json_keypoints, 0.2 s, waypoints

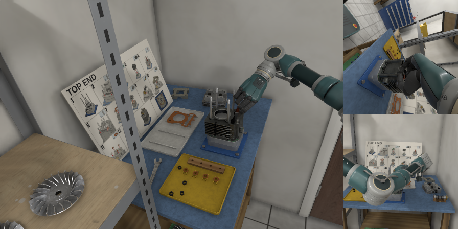R 344 -523 932, 52 13 -84, -2 99 15, 0, tips 18 35 106, 19 53 108, 6 44 66, -10 42 59, -22 41 54. Base. Camera 206 216 1443, 41 -72 -57, -90 -43 -10
{"arm": {"points": [281.3, -539.6, 1033.5, 344.0, -533.3, 930.9, 343.7, -513.5, 933.8], "thumb": [17.7, 35.4, 106.3], "index": [19.4, 53.5, 108.5], "middle": [6.2, 43.6, 66.3], "ring": [-9.8, 41.8, 59.1], "little": [-21.6, 40.6, 54.0]}, "base": [0.0, 0.0, 0.000]}

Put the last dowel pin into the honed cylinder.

{"arm": {"points": [281.5, -539.7, 1033.5, 344.1, -533.8, 930.8, 343.7, -513.1, 933.9], "thumb": [17.8, 33.4, 106.3], "index": [19.4, 56.0, 107.9], "middle": [6.2, 43.6, 66.2], "ring": [-9.9, 41.2, 59.1], "little": [-20.9, 39.8, 54.7]}, "base": [-0.2, 0.0, 0.000]}
